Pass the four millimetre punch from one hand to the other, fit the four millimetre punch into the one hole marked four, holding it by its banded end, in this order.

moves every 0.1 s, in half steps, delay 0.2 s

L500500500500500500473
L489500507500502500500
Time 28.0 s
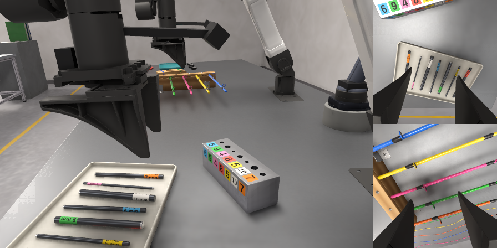C521 R496535475503600499493500400075 L486536327502600500493500400075

L476500519500506500472
L453510533501510502500
L436524548501514502487
L436540548500514500500
L452548537498510501500
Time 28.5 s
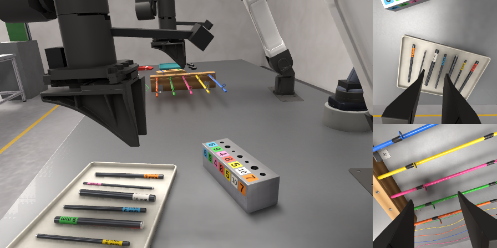C521 R496535475503600499493500400075 L478538333501600500487501401021

L473544522500506500500
L485534512500504500500
L493522506
L497512503
hold
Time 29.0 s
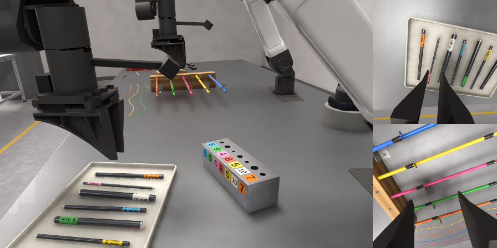C521 R496535475503600499493500400075 L471546338500600500482500402021

hold
L501506502
L503516503501502502500
L507528504502502501496
L507538504502502501500
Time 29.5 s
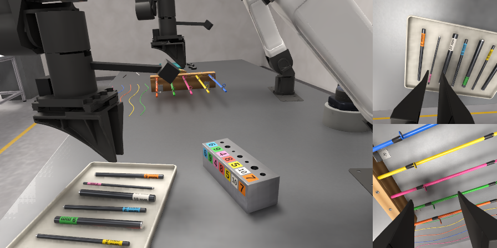C521 R496535475503600499493500400075 L471548339500600500482500402021

L503538505501502502496
L501532504
L501524502
L498516501
L501510502
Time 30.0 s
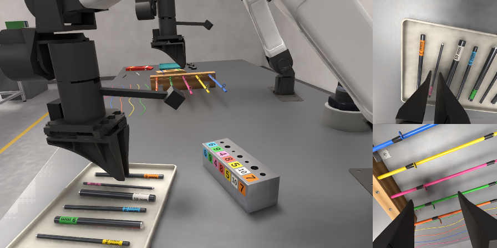C521 R496535475503600499493500400075 L472557339500600501481501402013

L501506504
hold
hold
L502506499
L504512499
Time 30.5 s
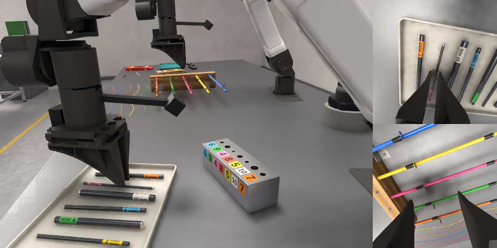C521 R496535475503600499493500400075 L472558339499600501481501402013

hold
hold
hold
L500500500501500502487
hold
L501502502
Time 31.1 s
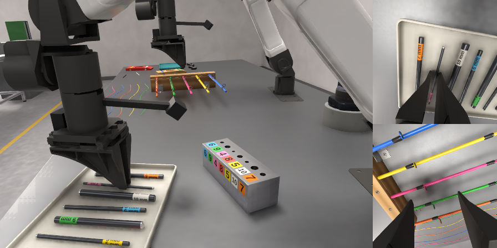C521 R496535475503600499493500400075 L472560339499600501481501402013

hold
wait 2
R496492476495496503491 L502478501502502501500
R491484449487492505487 L507452502505504505500
R487476417478488512500 L512428507510510514500
R485468394473484515496 L519416510517516525500
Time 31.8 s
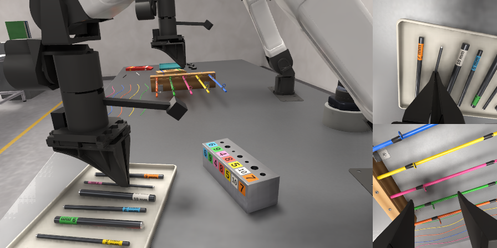C521 R496534472502600497495497400062 L473558339499600502481502402003

R487464379469480516500 L530422511522520529500
R487460377469480514496 L537438513522522529500
R489460377469482514500 L536454511522522527500
R487462377469482516495 L534462510522520527500
R490468374469482516500 L534466510522520527500
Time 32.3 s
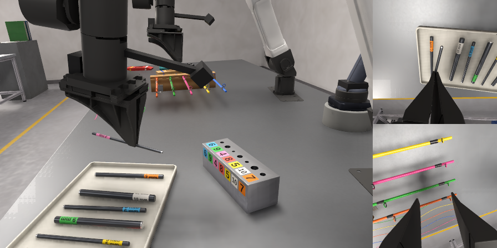C521 R493527446493596473511474404054 L479541342480596519465511407003

R490468373469480516496 L534468510522520527500
R490470373469480516500 L534468512522522529500
R488470375469482516496 L534472512522522529500
R492474376471482514500 L534474512522520527500
R494478373471480514496 L532476510522520527500
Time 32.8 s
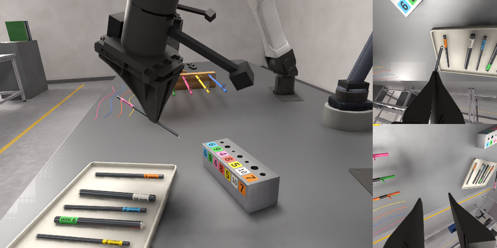C521 R490519416487584448530453417041 L487533344463584540446516417003

R494480373471480514500 L527480509521518526500
R494480375471482514495 L522484507516514521500
R495480377471482514500 L517488504512510515500
R498480383471482514496 L511492503507508511500
R499484395472482511500 L507496502
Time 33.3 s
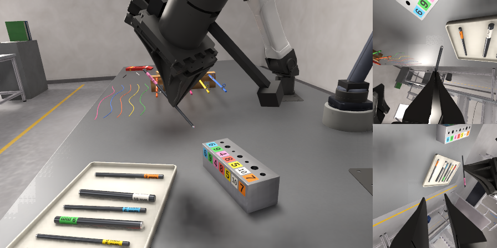C521 R488514386488567427548440437032 L493528346455568558432517428003

R502488411478486510500
R501492434485490506500 L500498500502500501500
R502494454491492504500 L500498500
R502498475
R501500489496498501500
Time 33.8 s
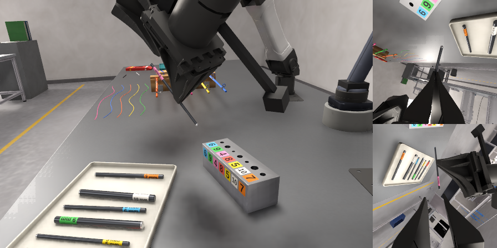C521 R488510364492552415560434454028 L495528347455565561430516431003

hold
hold
R501508489501502496500
R499516482500504492500
R495526466499506490500
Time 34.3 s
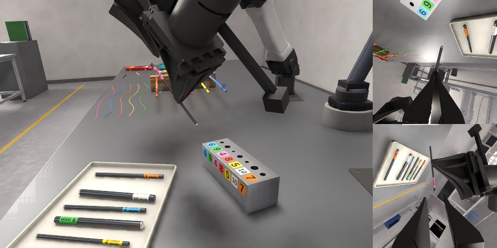C521 R488510362492550414561434456028 L495528347455565561430517431003

R494534454498504492500
R495534450499502496500
R497530455
R497522464
R496516470
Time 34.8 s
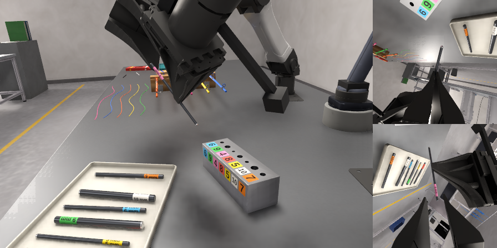C521 R488517354493550414556430455028 L495528347455565561430517431003

R498512478
R498508486
R498506492
R498504494500500500472
hold
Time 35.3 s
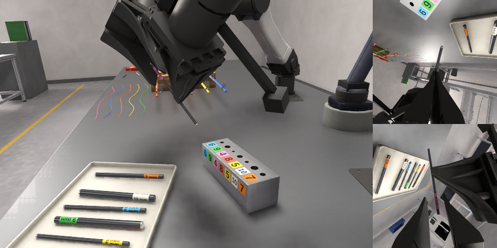C521 R487519349493550414556430455028 L495528347455565561430517431003

hold
hold
R498508501502502499500
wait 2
L500498500501500502527
hold
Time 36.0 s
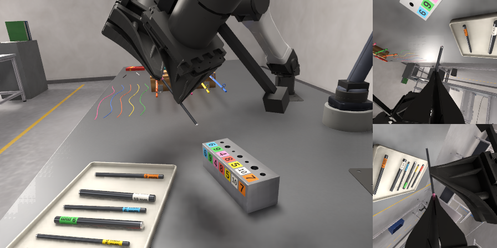C521 R487519348493549413556430456003 L495528347455565561430516431003

hold
hold
L501496498
L509488487498500501500
R500508500 L520478474496502501500
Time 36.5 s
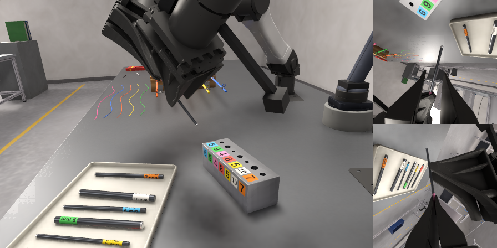C521 R487519348493549413556430456003 L495528346455565561430516431030

R508506498505500505500 L534466450490504501500
R517504495511500512500 L545458428484504500500
R531496492516498521500 L553458416477506498500
R543488489518496528500 L554466414472508497500
R546484488519496532500 L553472412472508497500
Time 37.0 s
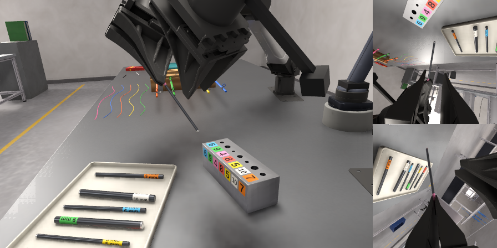C521 R490521347490555417560437451003 L503520333457572554428509431030

R549486489519496532500 L553476412472506497500
R547490490521498532500 L548478423475506498500
R549494489521498532500 L544480437479506499500
R547496490521496532500 L530486455484504500500
R545498490520496530500 L519490470489502499500
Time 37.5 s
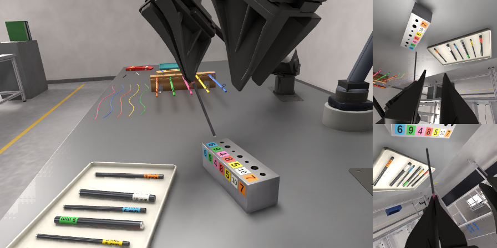C521 R501519344476563426575464445003 L515515314462583540425496434030

R539500490518496528500 L510494483
R537502492515498525500 L504496493498500501500
R531506494511498520500
R524506496508498516500
R515504496505498511500
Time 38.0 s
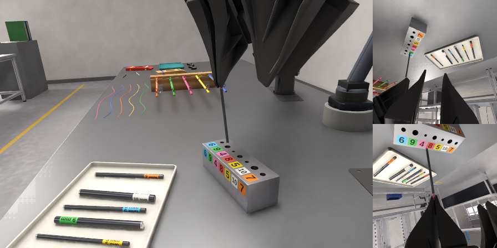C521 R511521342464567436581490443003 L518514310462585536424494435030

R512504497504498507500
hold
hold
hold
R503498503499500502500
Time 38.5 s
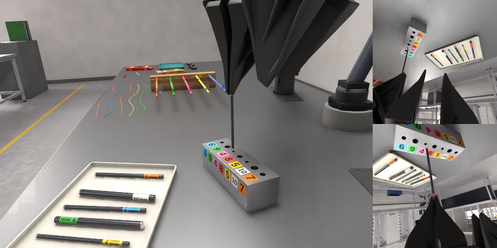C521 R513523342461568438582496444003 L518514310462585536424494435030

R506504507
R506508507
R502508501
R500508500
R502508499
R504502499
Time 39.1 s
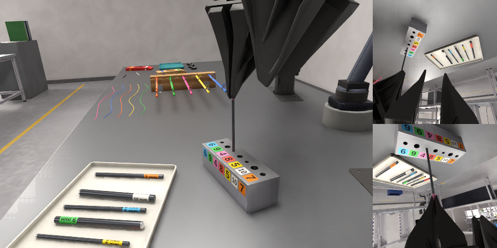C521 R514526343461568438582496443003 L518514310462585536424494435030

hold
hold
hold
R502506499
R504516499499500502500
R502524499
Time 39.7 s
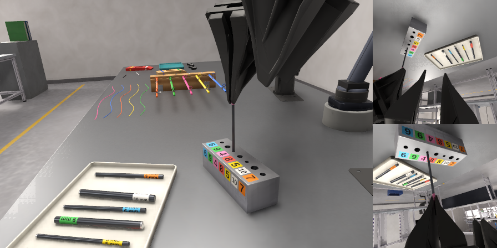C521 R514527343461568438582496443003 L518514310462585536424494435030

R502534499501500504500
R502536499
R502536499
R500526500
R500518500
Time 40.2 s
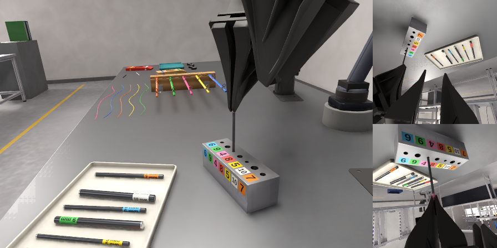C521 R514532342459566437582498443003 L518514310462585536424494435030

R502510499502498499500
hold
hold
R504510499502500499529
R502510499
hold
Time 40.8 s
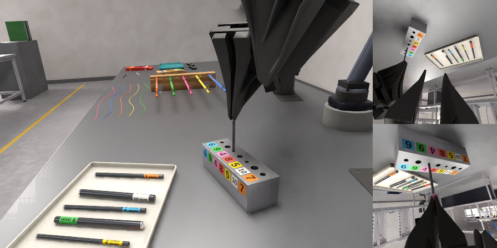C521 R514534342459566437583498444003 L518514310462585536424494435030

hold
R502500499
R502484499
R503458503
R507432511
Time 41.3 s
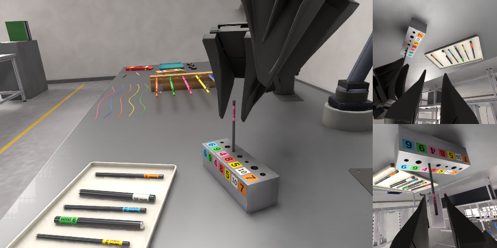C521 R514533342459566438582498444032 L518514310462585536424494435030

R516424531
R531428554
R539446564
R535468561
R527490549
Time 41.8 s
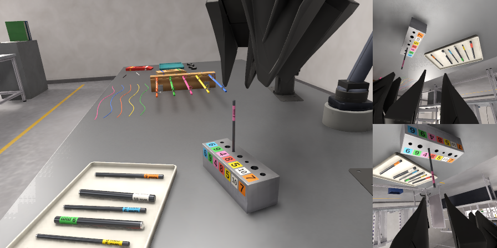C521 R518519350459567438583498444032 L518514310462585536424494435030

R519500534
R512502522
hold
hold
hold
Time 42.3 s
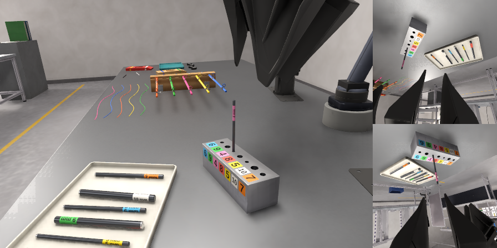C521 R522517359459567438583498444032 L518514310462585536424494435030

hold
hold
hold
hold
hold
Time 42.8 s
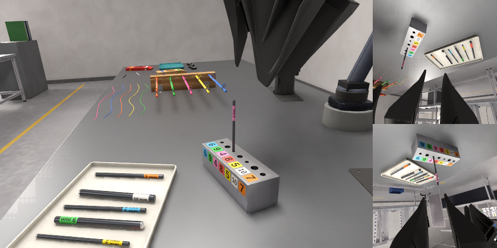C521 R523517359460568438583498444032 L518514310462585536424494435030

hold
hold
hold
hold
hold
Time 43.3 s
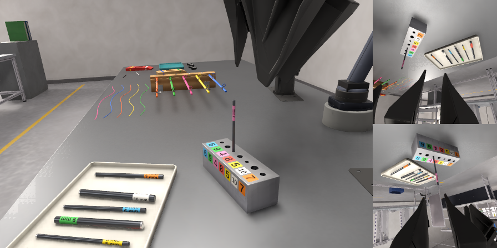C521 R523517359460568438583498444032 L518514310462585536424494435030

done
